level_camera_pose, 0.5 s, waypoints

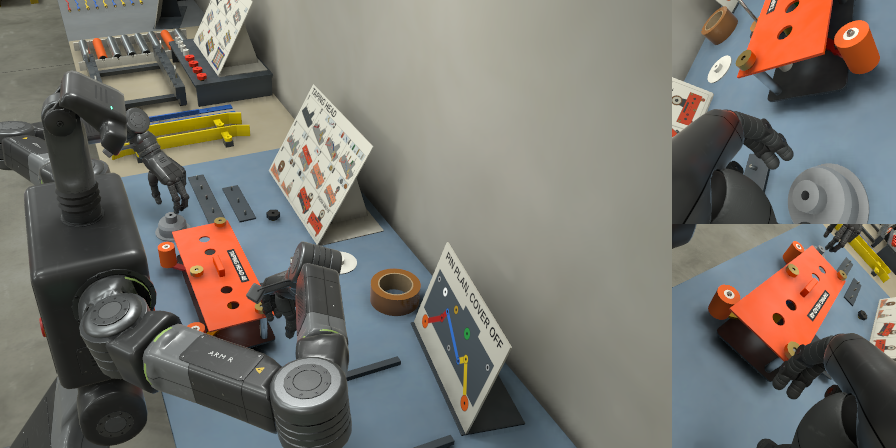R -97 879 966, 0 100 0, -53 0 85, 44, tips 15 17 124, 24 76 125, 6 76 125, -10 40 66, -22 39 59. L -433 975 1527, 0 100 -1, -84 1 54, 56, tips 15 -12 124, 24 -82 126, 6 -83 125, -10 -40 66, -21 -39 60. Base. Camera 1063, 0 56 83, 100 -1 0
R476720492500600500447500585044t500500500i500500500m500500500r500500500l500500500 L392744632500600499416501554056t500500500i500500500m500500500r500500500l500500500 B500500500

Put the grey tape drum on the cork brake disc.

Rm500499500l501500500 L392744632500600500416500554056
